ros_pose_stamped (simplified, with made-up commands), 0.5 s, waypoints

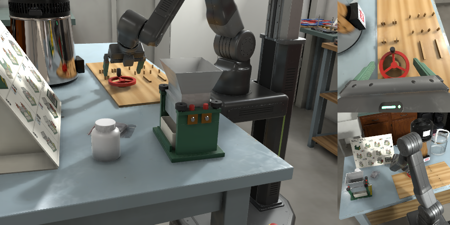R 485 -41 895, 0 -59 -81, -100 0 0, 110. Base. Camera 823 1241 1256, -35 -86 -36, -93 37 3
pose: {position: {x: 0.4847, y: -0.0409, z: 0.8952}, orientation: {x: 0.671, y: -0.674, z: 0.218, w: 0.220}}
gripper: {position: 0.1096}
base: {forward: 0.0000, left: 0.0000, turn_left: 0.000}

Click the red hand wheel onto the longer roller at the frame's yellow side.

pose: {position: {x: 0.4852, y: -0.0415, z: 0.8609}, orientation: {x: 0.672, y: -0.674, z: 0.216, w: 0.220}}
base: {forward: 0.0001, left: 0.0000, turn_left: 0.000}
